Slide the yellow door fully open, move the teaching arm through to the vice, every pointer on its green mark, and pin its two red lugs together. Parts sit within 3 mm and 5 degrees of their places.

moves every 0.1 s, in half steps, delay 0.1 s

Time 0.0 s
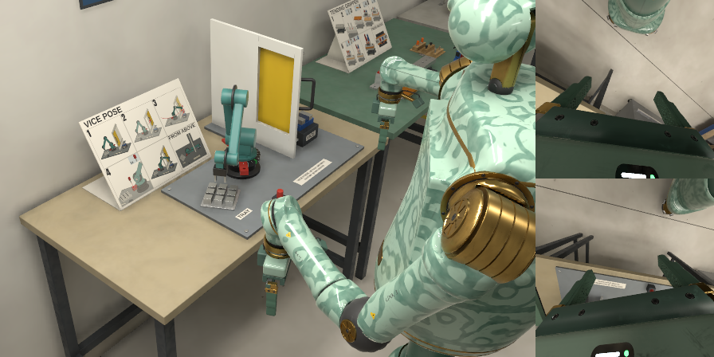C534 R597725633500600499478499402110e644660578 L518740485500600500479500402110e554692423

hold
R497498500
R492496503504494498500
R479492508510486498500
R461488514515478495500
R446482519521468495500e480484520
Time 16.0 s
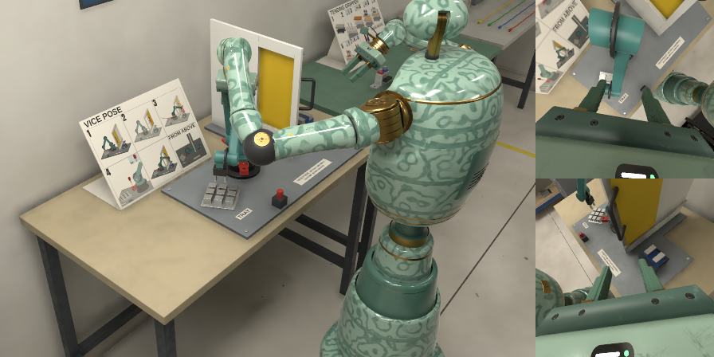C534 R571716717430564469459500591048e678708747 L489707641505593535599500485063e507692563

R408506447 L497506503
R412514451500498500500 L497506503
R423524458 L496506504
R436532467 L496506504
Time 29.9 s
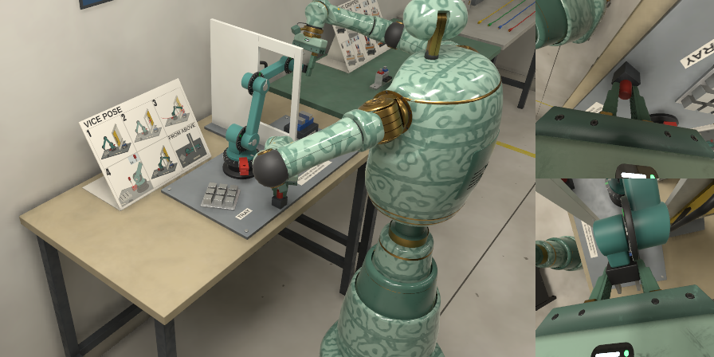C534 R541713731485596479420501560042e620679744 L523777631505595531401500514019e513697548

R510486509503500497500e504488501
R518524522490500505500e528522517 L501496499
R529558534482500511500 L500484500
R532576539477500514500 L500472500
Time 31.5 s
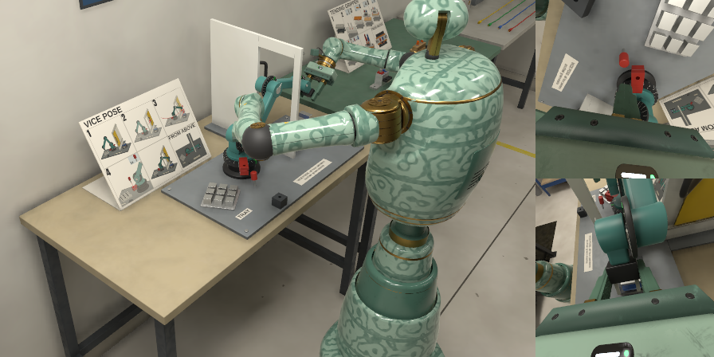C534 R545746737449552432420500560042e640716744 L496757658505595530401501513000e505691571

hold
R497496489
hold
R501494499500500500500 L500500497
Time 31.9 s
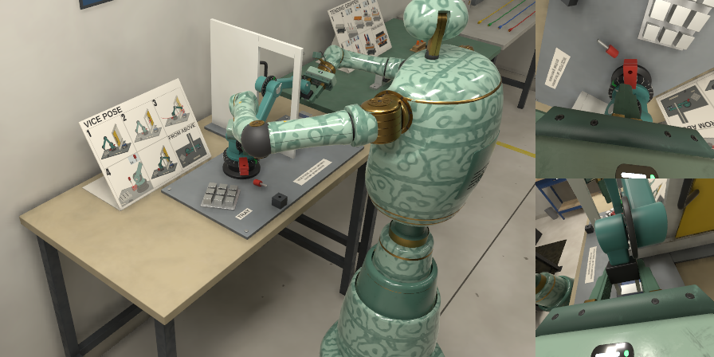C534 R545746736447548430420500560042e640717743 L495757658504595531401500513000e505691571

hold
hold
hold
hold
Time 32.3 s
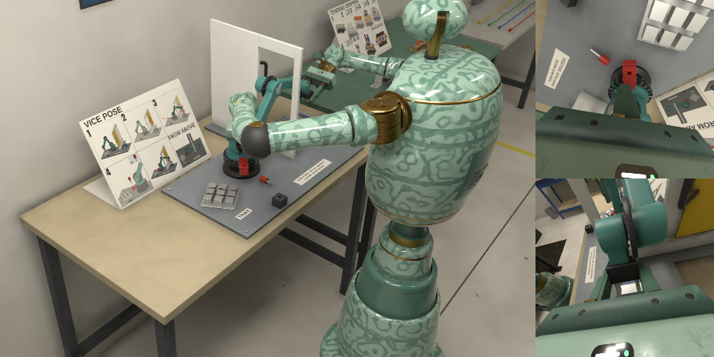C534 R545746736447548430420500560042e640717743 L495757658504595531401500513000e505691571

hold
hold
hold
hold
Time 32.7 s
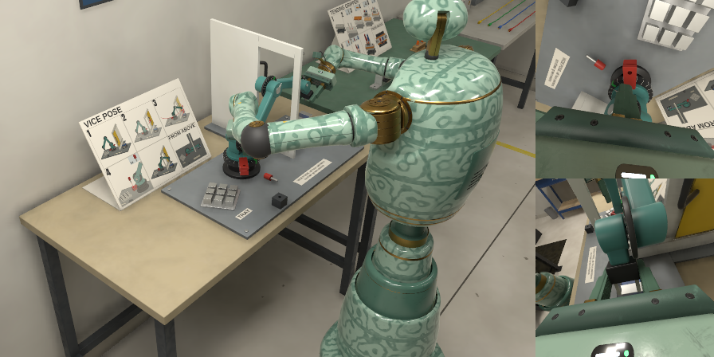C534 R545746736447548430420500560042e640717743 L495757658504595531401500513000e505691571

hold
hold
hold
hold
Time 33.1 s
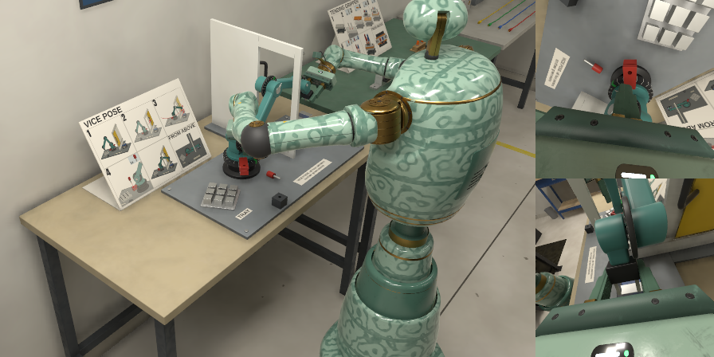C534 R545746736447548430420500560042e640717743 L495757658504595531401500513000e505691571

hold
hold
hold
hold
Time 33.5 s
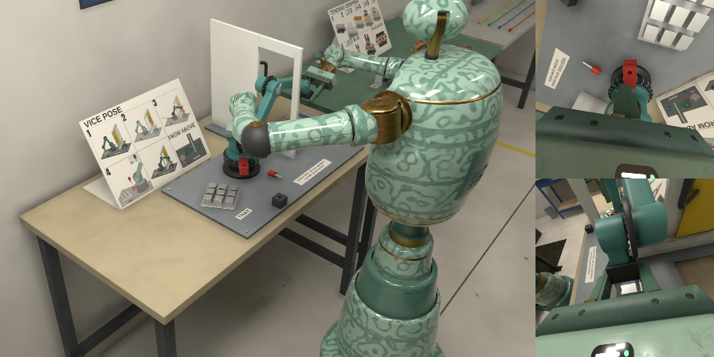C534 R545746736447548430420500560042e640717743 L495757658504595531401500513000e505691571

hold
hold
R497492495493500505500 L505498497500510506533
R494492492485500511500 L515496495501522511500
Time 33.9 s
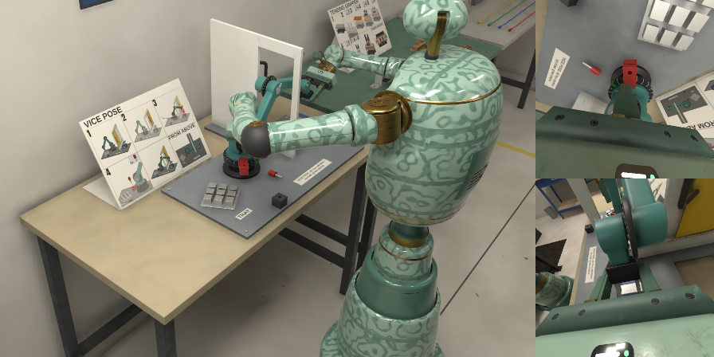C534 R545746736447548430420500560042e640718743 L495757658504595531401500514000e505691571

R489492485470500522500 L525496493500536521500
R485494478459500531500 L532498491500550530500
R483494474454500534500 L538498491498560536500
R483496474456500531500 L541500493495564536500
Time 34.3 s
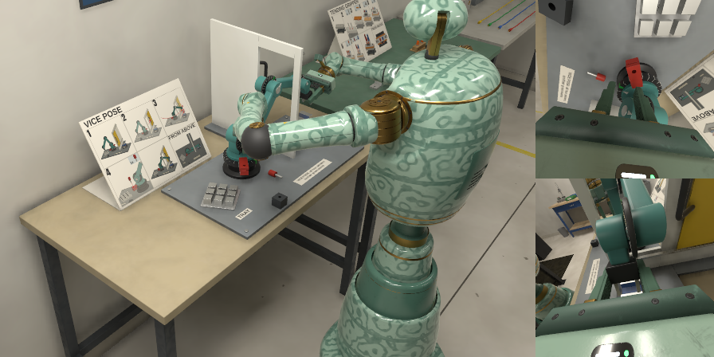C534 R542745733441521422420499560042e635724738 L500756657496595531411483543033e505692568

R487496478466500523500 L540502498494564537500
R491498484477500517500 L538506499491564537500
R495500490488500508500 L537512504489564536500
R500502497 L534516507486564536500
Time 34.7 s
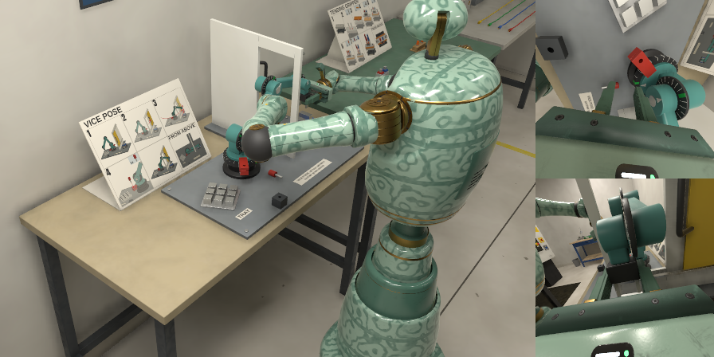C534 R540744730440492421420499560042e629727733 L509757656484594530449466579033e505693570

L530520511485562538500
L531526514484562536500
L529530518481562536500e497510548
L527532521478562537500
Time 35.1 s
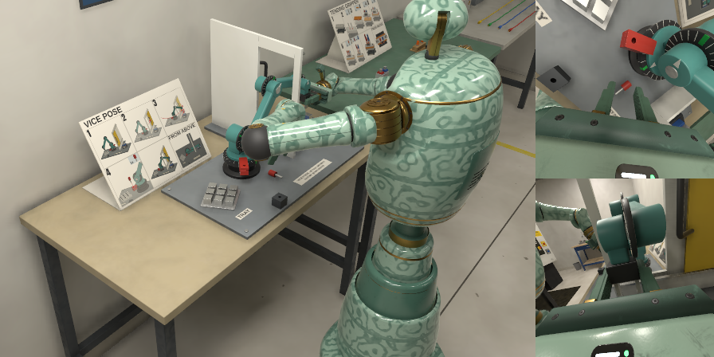C534 R540744730440491421420499560042e629727733 L516763659472591529506471596033e505696578

L526534525477560535500
L524536524476558533500
L518530522479548530500
L515524516484536524500
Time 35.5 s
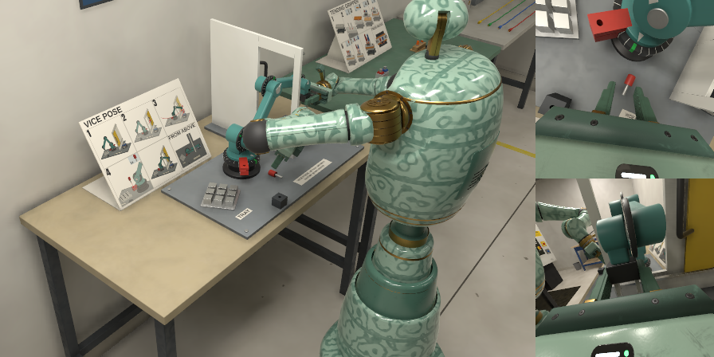C534 R540744730440492421420499561042e629727733 L520770664463588528546491588033e506699591

L508514509491520513500
hold
hold
L501498499
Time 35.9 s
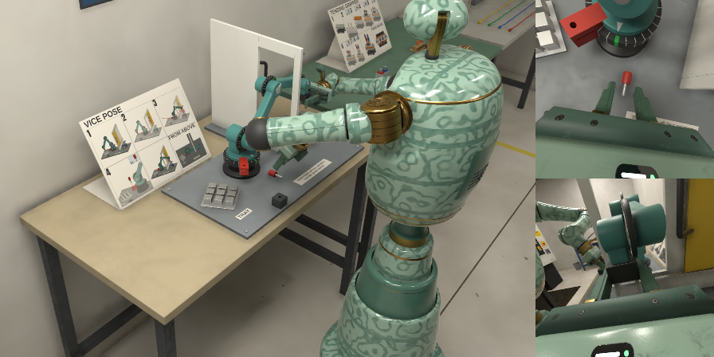C534 R540744730440492421420499561042e629727733 L522773666459587528557501582033e507700594

L500500500
L496508504
L492520509500502500500
L487536515
L481544518500504500500
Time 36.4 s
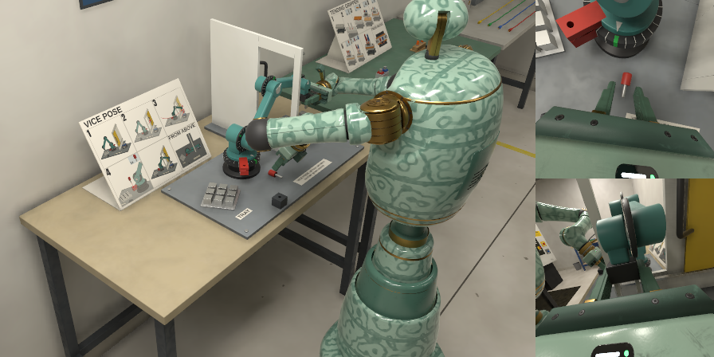C534 R540744730440492421420499561042e629727733 L520777668459587529558501581033e507703595

L481542515
L484534512
L491522508
L495510503501500499467
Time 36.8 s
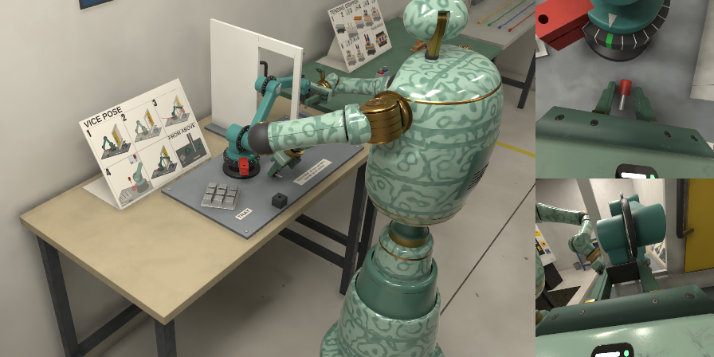C534 R540744730440492421420499561042e629727733 L517784670459587529559501581033e509706597

hold
hold
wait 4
L501498499500502500500
L504494496500508500500
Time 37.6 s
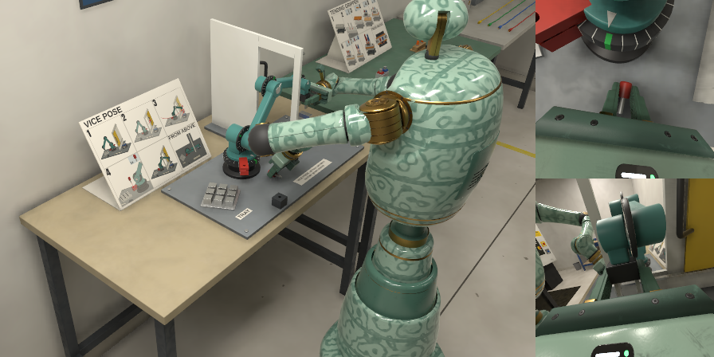C534 R540744730440492421420499561042e629727733 L516785671460587529559500581019e509706596

L508490485500522500500
L511490475500538500500
L516494464500556500500
L522498455500568500500
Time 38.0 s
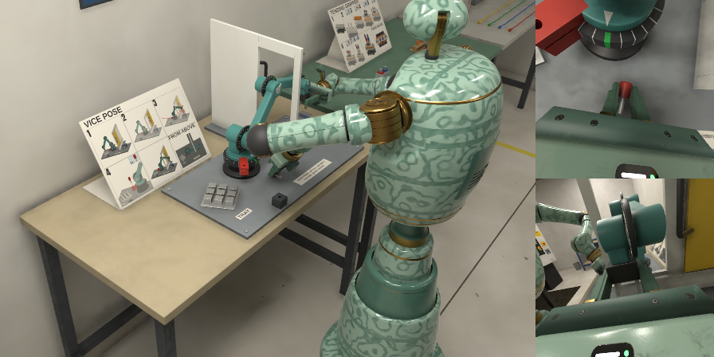C534 R540744730440492421420499561042e629727733 L519783666469587539579501562019e507703587

L523500451500574500500
L524500449501576499500
L523500451501572499500
L520502456500564500500e498460466
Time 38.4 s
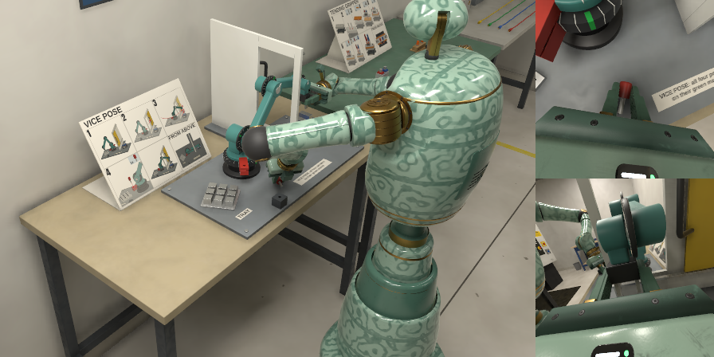C534 R540744730440491421420499561042e629727733 L523783656490586549598501519019e505694573

L515506468499548499500e499474477
L509506481499532499514e501492487
L505506491e500498494
L503504497500504500500
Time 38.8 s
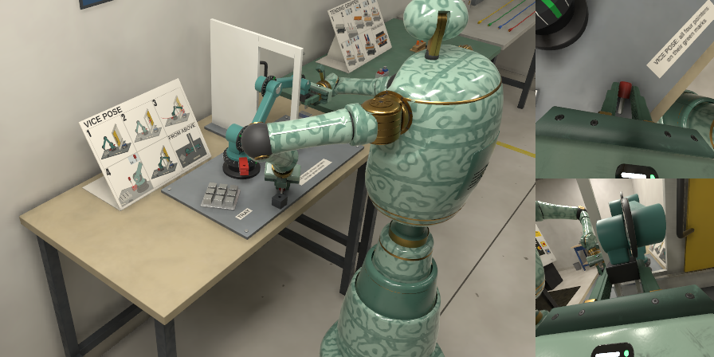C534 R540744730440492421420499561042e629727733 L526785650506587550599501487033e505692570

hold
L500498497
L500486492
L498472485
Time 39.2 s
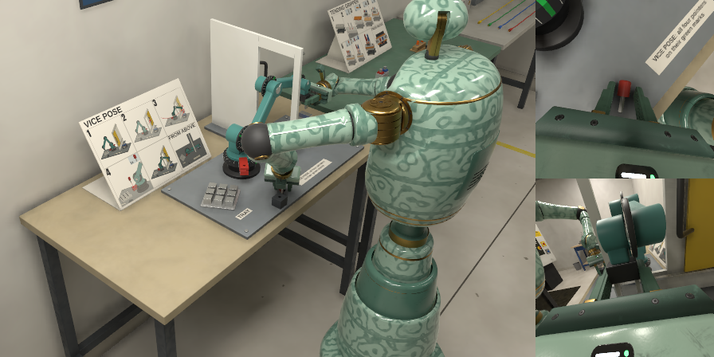C534 R540744730440492421420499561042e629727733 L526784650506587550599500487033e505691569

L496462480492500500500e500468482
L495460482480500501500e499468499
L497472495462500504500e491474546
L500484508444500506500e486478600
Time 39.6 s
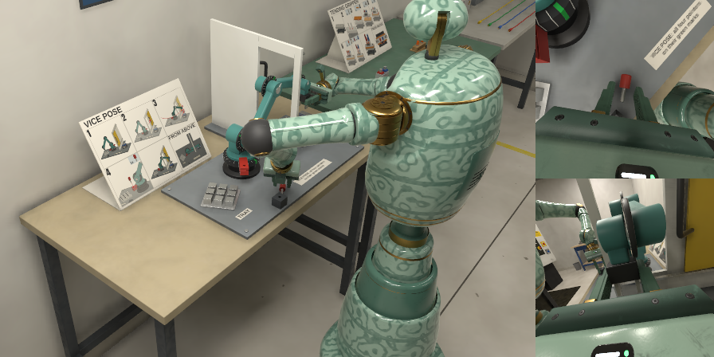C534 R540744730440492421421500561042e629727733 L525777646505593537599500487033e505684569

L501488520431500508500e490478641
L503488524424500510500e505476671
L503486527426500511500e526478678
L504484528430500510500e540496659
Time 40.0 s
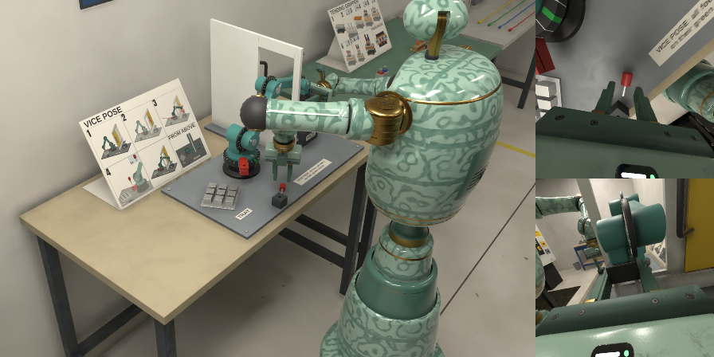C534 R540744730440492421420500561042e629727733 L525775650499600493599500487033e506680602

L505484521445500507500e541510620
L505488515462502504500e536506583
L502494507482502502500e521500543
L500498503493500502500
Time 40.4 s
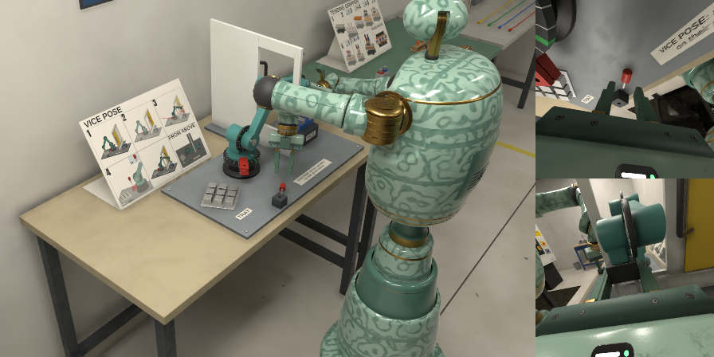C534 R540744730440492421420500561042e629727733 L526772654495591459599500486033e513681620

L501500499
hold
hold
hold
L501510496
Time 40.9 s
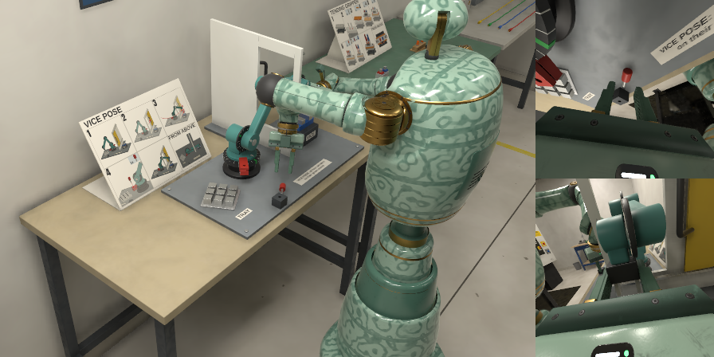C534 R540744730440492421420500561042e629727733 L526772654494591458599500487033e513681620

L502522491500498500500e495528490
L502538483500494500500e492544479
L500548479500494500500
L502544480500496500500
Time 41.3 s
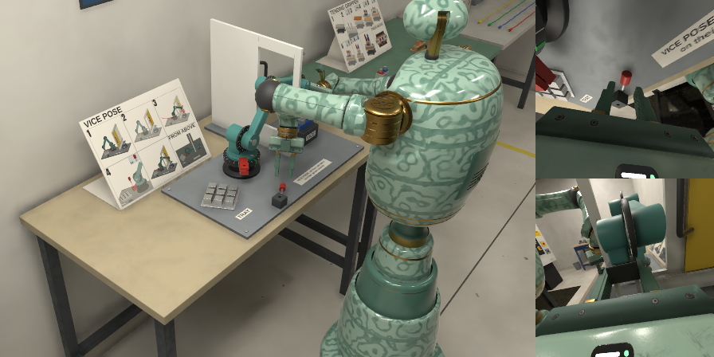C534 R540744730440492421420500561042e629727733 L526778652496590458599500489033e512688618

L502534486
L501520490501498501500
L500510494501500501466
hold
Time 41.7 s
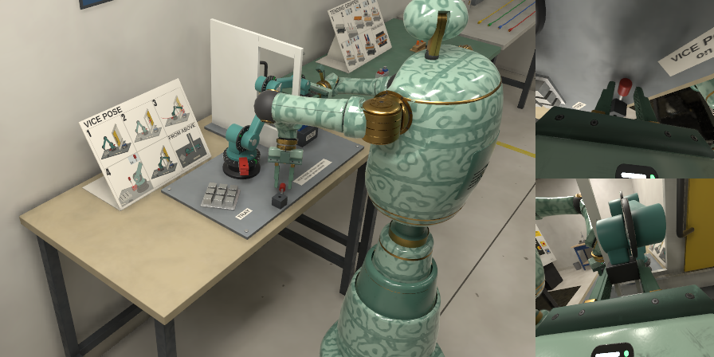C534 R540744730440492421420500561042e629727733 L526784649496591458600500491033e512692616

hold
hold
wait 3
L501496499
L501490499
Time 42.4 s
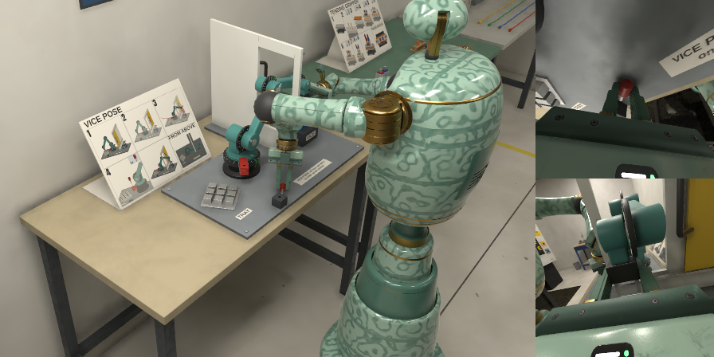C534 R540744730440492421420500561042e629727733 L526784649496591458600500490019e512692616

L500474500
L500456500
L497440500506498500500
L492430500513498501500
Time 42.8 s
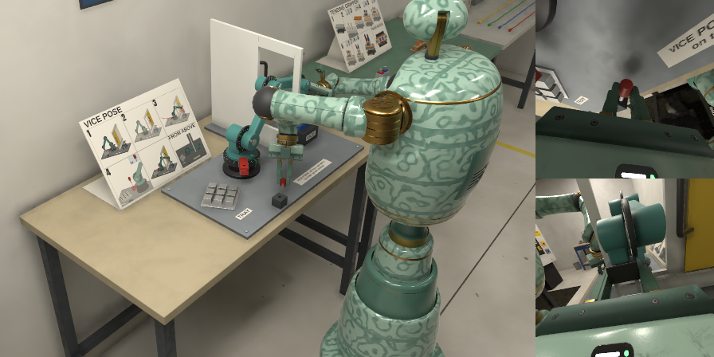C534 R540744730440492421420500560042e629727733 L526776649496591460600501491019e510686614

L480434501529496504500
L470442503546496506500
L463448505558494507500
L459454507566492508500
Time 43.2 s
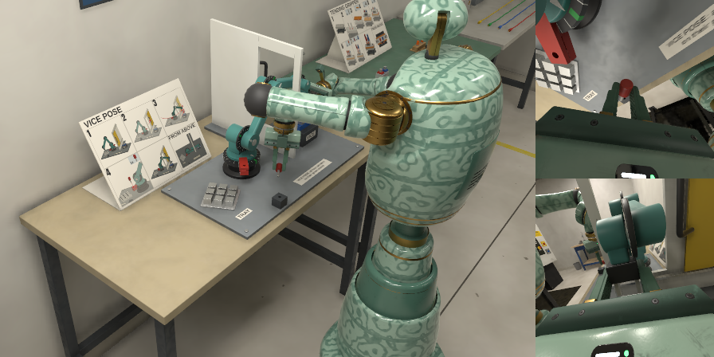C534 R540744730440492421420500560042e629727733 L518762650492600495600508496019e504678593

L458460508570492506500
L458464508571494504500
L458470508572494503500
L458476505574494501500
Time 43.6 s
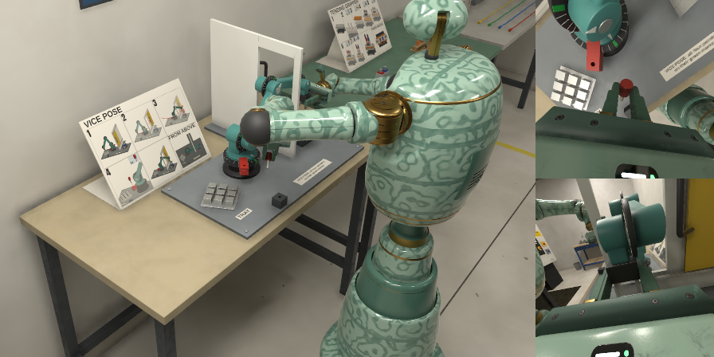C534 R540744730440492421420500560042e629727733 L510755652489591539599510505019e506683562

L458484505572496500500
L456490504571496499500
L456494504568496499500
L459500504561498498500
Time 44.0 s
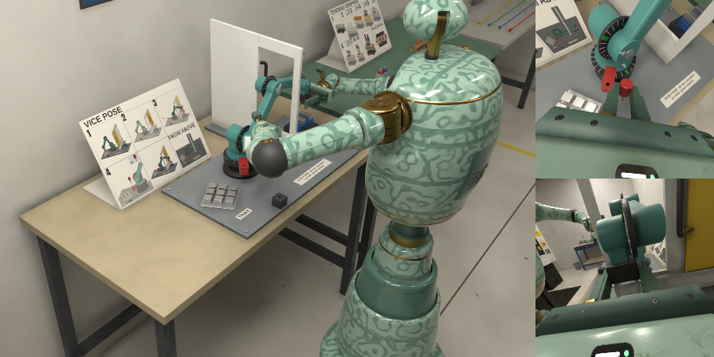C534 R540744730440492421420500561042e629727733 L501752653487561578599504512019e514691544

L467510510542500498500
L470516516525500499500
L477516520513500501500
L485514516
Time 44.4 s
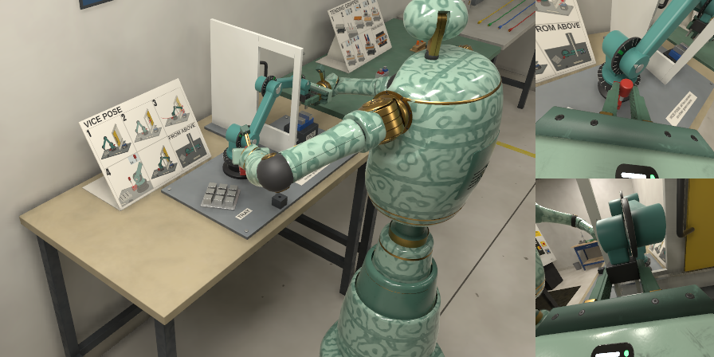C534 R540744730440492421420500561042e629727733 L494755656488543590599501512019e516698544

L492508509
L497504503
hold
hold
hold
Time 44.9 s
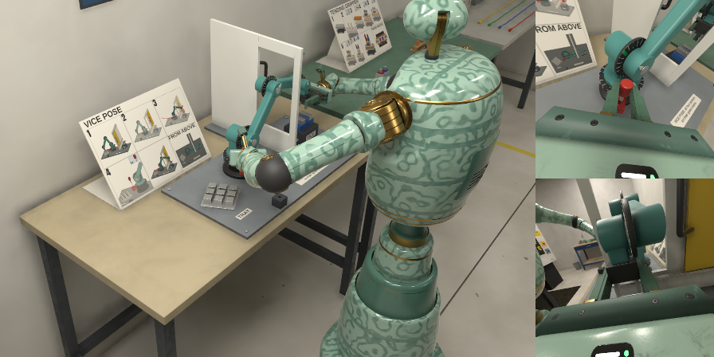C534 R540744730440492421420500560042e629727733 L493756658488542590599501513019e515700546

hold
L500502500
L500504500
L499508501
L499510501
L499512501
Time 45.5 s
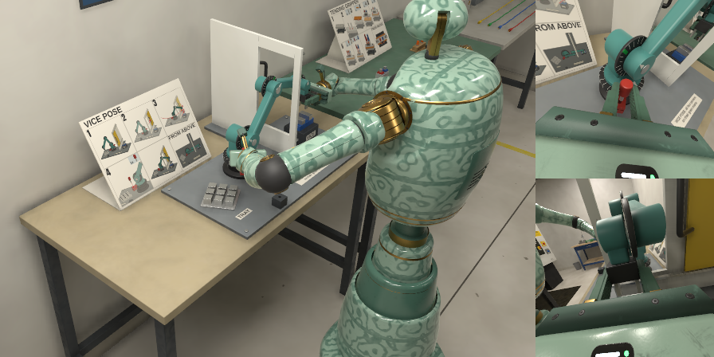C534 R540744730440492421420500560042e629727733 L493758658488542590599501513019e515701546

L499512501
L500512500
L500510500
L501506499
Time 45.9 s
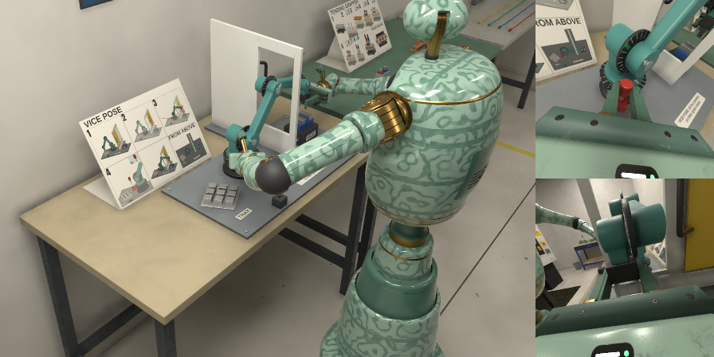C534 R540744730440492421420500560042e629727733 L493760658488542590599501513019e515703547

L501504499
hold
hold
L500498500
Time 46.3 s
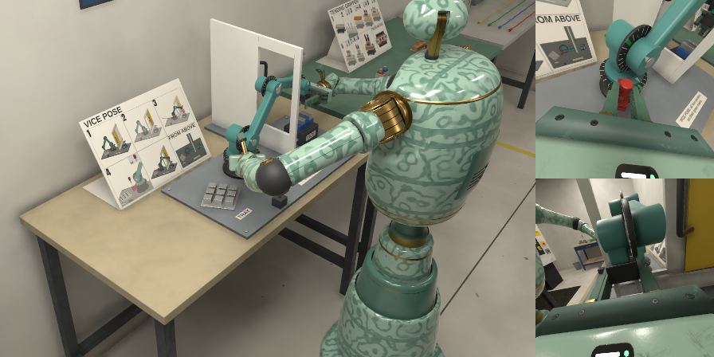C534 R540744730440492421420500560042e629727733 L493761658488542590599501513019e515703547

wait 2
L500502500
L500506500
L501512499
L501516499
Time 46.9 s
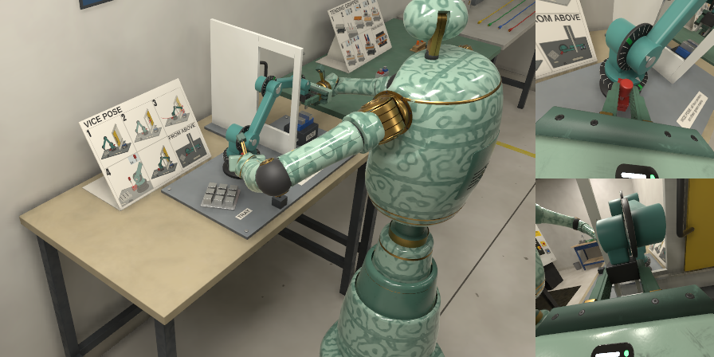C534 R540744730440492421420500560042e629727733 L493762658488542590599501513019e515704548

L501520499
L500518500
L500514500
hold
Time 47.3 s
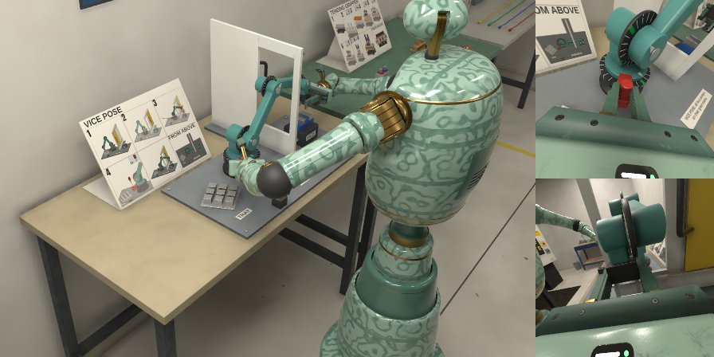C534 R540744730440492421420500560042e629727733 L492766658488542590599501513019e516707549

L501504499
hold
L501504499499500499500
hold
hold
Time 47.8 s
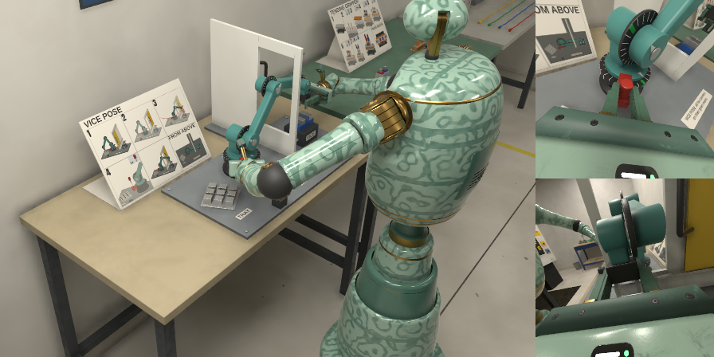C534 R540744730440492421420500561042e629727733 L492766658488542590599500513019e516707549

R500502500500500500526 L501504499500500500530
hold
hold
hold
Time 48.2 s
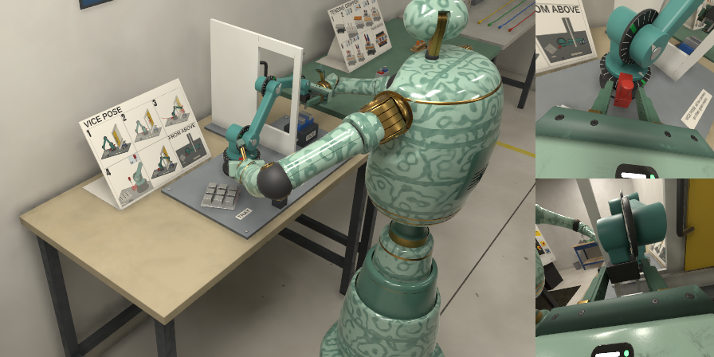C534 R540745730440492421420500561068e629727733 L492767658488542590599500513049e516707549

hold
hold
R503498500 L501498499
R509496508501500499500 L504494490
R515492519503500497500 L504486477
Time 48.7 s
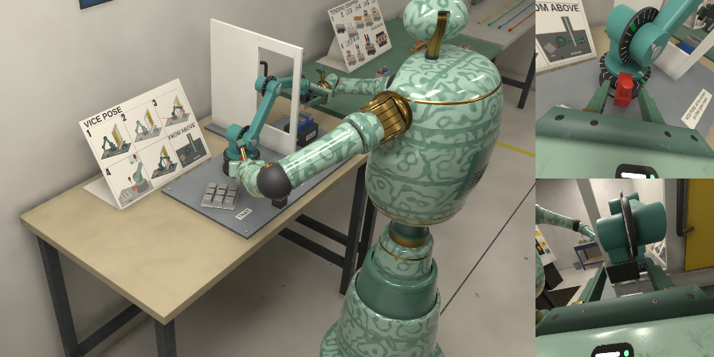C534 R540745730440492421420500560068e630727733 L493766658488542590599500513049e516707548

R527486532505500497500 L506478457
R539480543508500494500 L509470441
R548472543512500492500 L512458430
R552464535514500491500 L513450426500500500500
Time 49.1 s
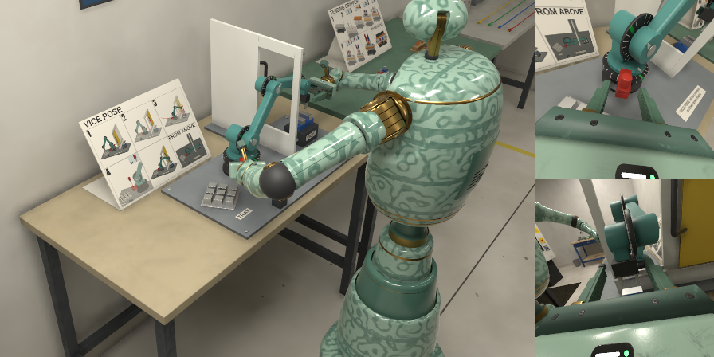C534 R547741738439499420420500561068e637724738 L494761648488542590599500513049e519698538

R552460525516500488500 L511446427
R549460517516500488500 L509450439
R540466512514500491500 L506466460
R527476508508498494500 L505482480
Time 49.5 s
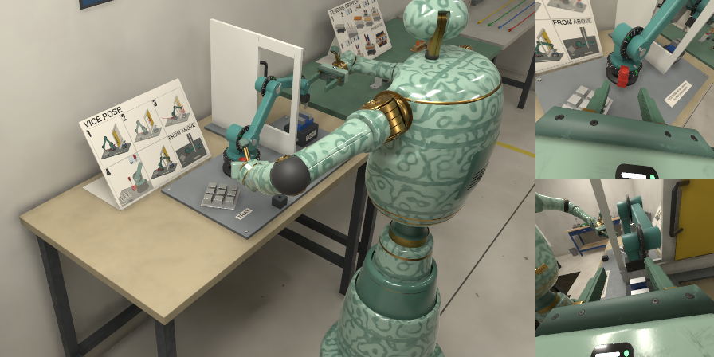C534 R557733743440513421421500561068e650720744 L496751634488542590599501513049e526687528

R513488504 L501494493
L500498497
R500500500500500500500
hold
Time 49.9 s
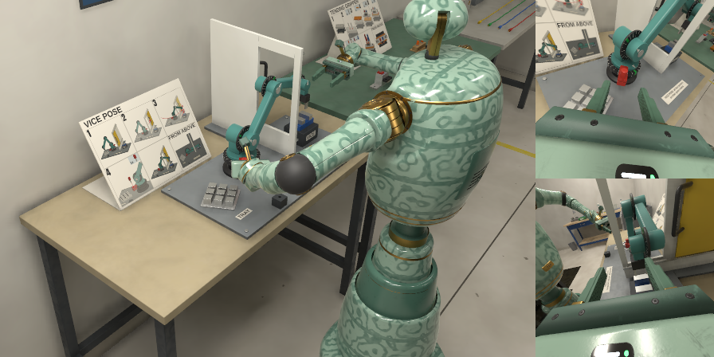C534 R560731744441516421420500560068e652719745 L496749632488542590599500513049e527687527

hold
hold
hold
R501498499
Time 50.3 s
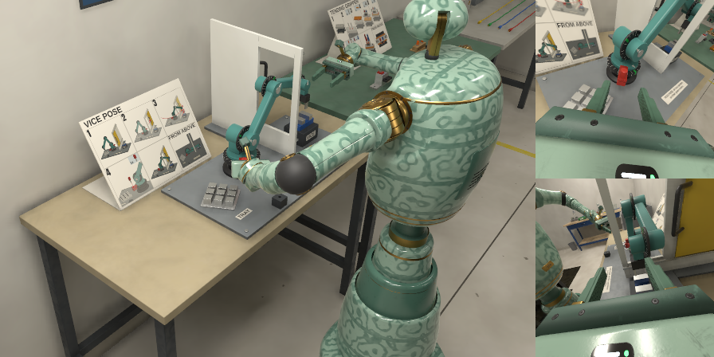C534 R560731744441516421420500560068e652719745 L496749632488542590599500513049e527687527

hold
hold
hold
hold
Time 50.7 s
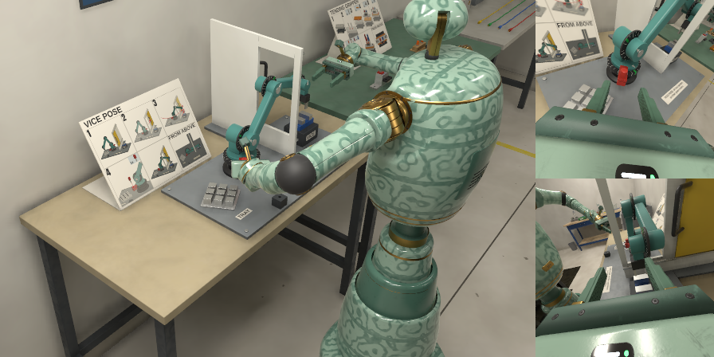C534 R560731743441516421420500560068e652719745 L496749632488542590599500513049e527687527

done
